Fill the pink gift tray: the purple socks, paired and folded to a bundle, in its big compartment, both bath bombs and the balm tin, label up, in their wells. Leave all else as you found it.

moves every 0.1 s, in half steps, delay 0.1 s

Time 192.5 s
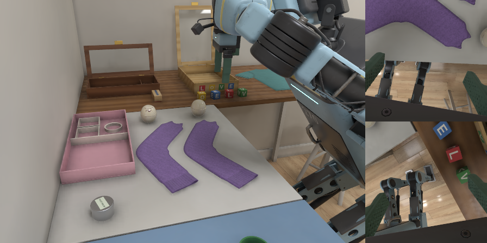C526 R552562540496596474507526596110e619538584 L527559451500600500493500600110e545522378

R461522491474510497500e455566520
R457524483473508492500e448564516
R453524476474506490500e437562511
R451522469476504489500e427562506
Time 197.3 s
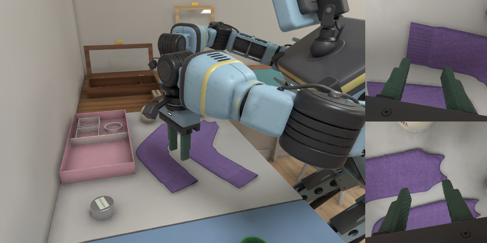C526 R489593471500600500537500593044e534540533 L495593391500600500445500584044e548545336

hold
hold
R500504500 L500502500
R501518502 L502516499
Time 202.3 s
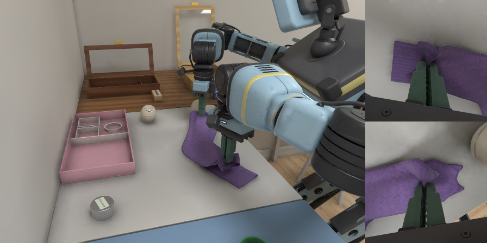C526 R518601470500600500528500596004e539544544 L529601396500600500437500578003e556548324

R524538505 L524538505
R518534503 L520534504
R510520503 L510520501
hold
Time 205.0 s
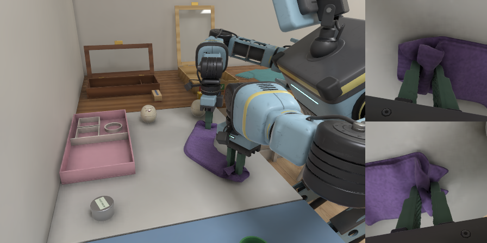C526 R521611468500600500528500596018e536548542 L533611401500600501436499577006e554552327

R500506500500500500490
R499506502502500501495e501494498
Le499492504
R500506500501500498494
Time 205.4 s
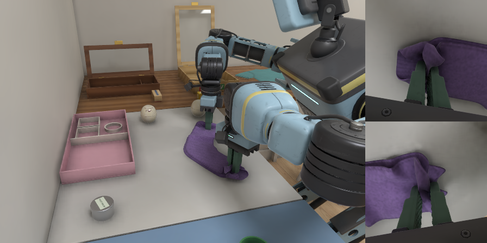C526 R521611467500600500528500596012e537548542 L533611401500600500436499577005e553552327

hold
hold
hold
R497488495502500499490 L498502499506510502500
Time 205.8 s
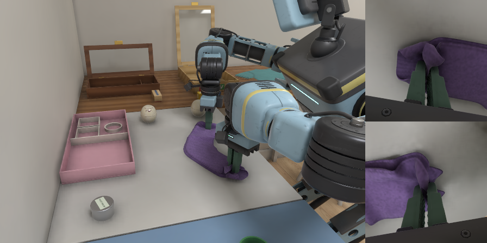C526 R521611467500600499528501596006e537547542 L533611401500600500436499577005e554551327

R495468488502498499500 L498496501515520506500
R492448477500496500500 L498488501526532512500
R489438466500494500500 L498482501533540516500
R485442450502490501500 L498478501535542516500
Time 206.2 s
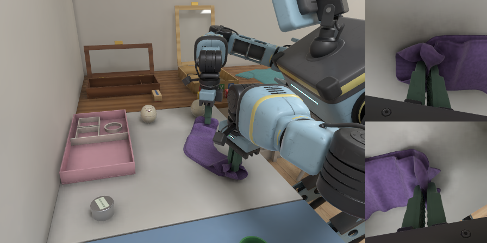C526 R520601462501600500525500597005e535543537 L532609401494598518456481588005e561554318

R483452437502486501500 L498478501535542516500
R481464428500484500500e484476427 L500484500528534512500
R483476422498482499500 L500488500518522509500
R490492420498482501500 L499492502509512505500
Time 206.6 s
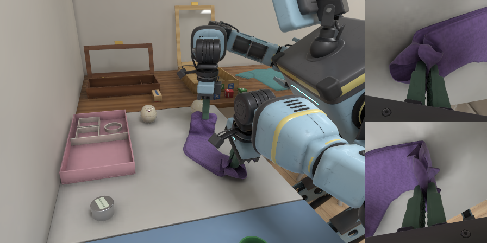C526 R516593449501600501516499599005e532539526 L532605401492592538479461590005e569558311

R495508422499482502500 L499498502504504501500
R499522431500482500500 L500500500
R502534442500484500500
R503542459498488501500e493520465
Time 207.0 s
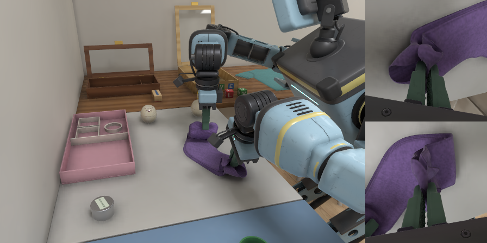C526 R515595433501600501502499600005e529540510 L532604401492591541482458589005e570559310

R501546473498492501500e495520476
R500544485e495520482
R501536490500496500500
R501520496500498500500
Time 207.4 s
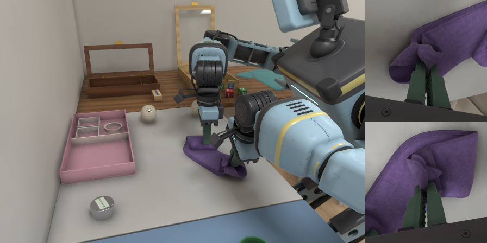C526 R515605427500600501496499600005e528545503 L532604401492591541482458589005e571559310

hold
hold
hold
R500500500
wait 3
R500500500500500500535
hold
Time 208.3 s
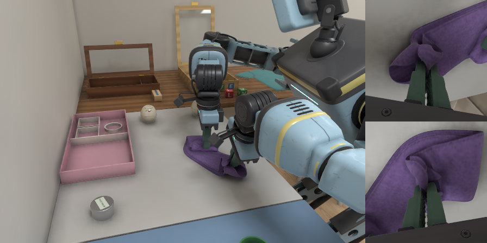C526 R515606427500600500497500600005e528546503 L532604401492591541482458589005e571559310

hold
hold
hold
hold
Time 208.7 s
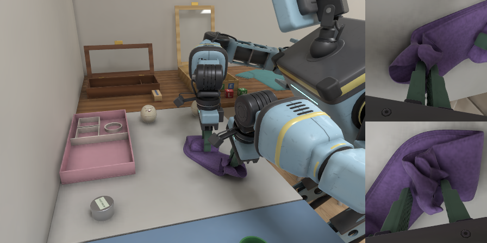C526 R515606427500600500497500600040e528546503 L532604401492591541482458589005e571559310

R499490502
R499472504
R501450513 L499498502496496499500
R499432525 L497494503489488495500
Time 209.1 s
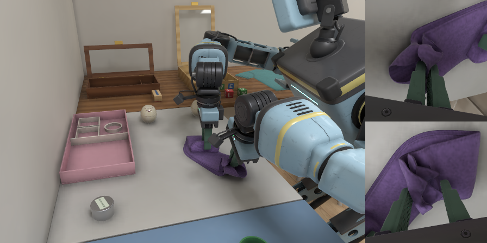C526 R515603428500600500497500600040e528545503 L532604401492591541482458589005e571559310

R501434546e510462545 L494490507479478492500e460468530
R504452574e513470570 L491486508472470488500e449456546
R505466593e516484590 L491484510468466487500
R505476599e519494593 L493486510468466487500
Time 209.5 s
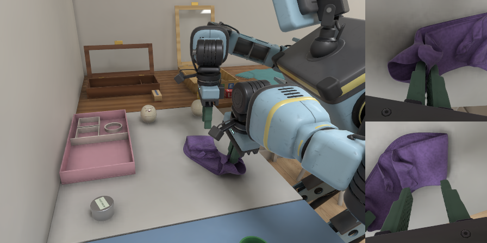C526 R516590438500600500497500600040e530538513 L531602402493596527466472590005e563553316

R505478599e525496593 L490484514470470487500
R505478597e530498590 L486480519474476488500
R505480597e535500587 L476476535481490493500
R505480597 L459472555490510497500
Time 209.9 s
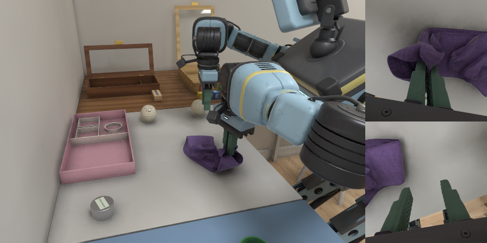C526 R517585462500600500497500600040e538537539 L528598406499600502444498583005e550543334

R503478599 L453480570496524499500
R503478599 L457494577500530500500
R505478597 L468512576502528501500
R505478597e557508570 L477528566502524501500e472510563
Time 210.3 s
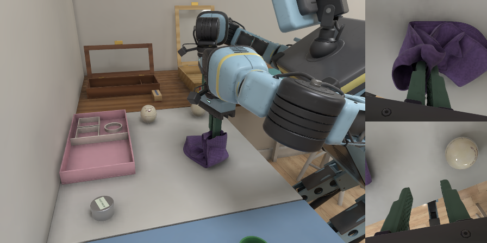C526 R519580484501600500497500600040e548539556 L519595422500600500459501591005e541543351

R504480595e558506565 L486536550499520502500
R505480593501500502500 L491536533499514502500
R505484578 L494528519
R502486557
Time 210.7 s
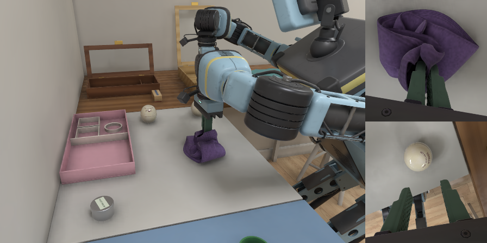C526 R520575505500600500497500600040e560542569 L516602432500600499471500596005e538546359

R501492534
R501496513 L501500498
R499500502
hold
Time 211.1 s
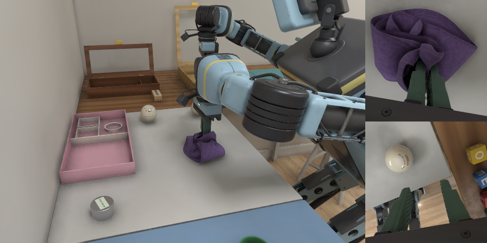C526 R521574511500600500496500600040e563543571 L515603432500600500471500596005e538546359

L500500500500502500500
hold
hold
hold
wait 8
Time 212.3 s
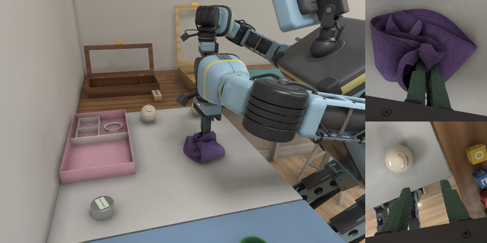C526 R520574511500600500496500600040e563543571 L515603432500600500472500596005e538547359

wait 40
L500500500500500500517
hold
hold
hold
L499500502
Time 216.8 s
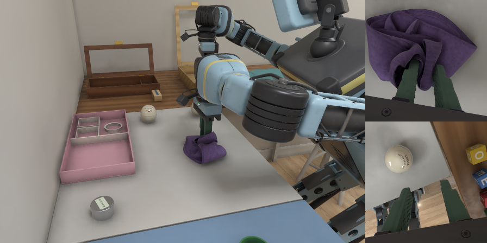C526 R520574511500600500496500600040e563543571 L515603432500600500472500596022e538547359

L495500517
L490496537
L487488546
L487476544
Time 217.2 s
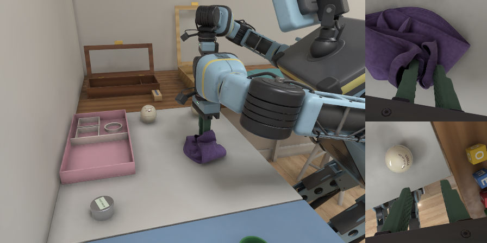C526 R520574511500600500496500600040e563543571 L514602437500600500472500596022e537546366

L489450532
L491432518500496500500
L492448506500478500500
L492476500500458500500
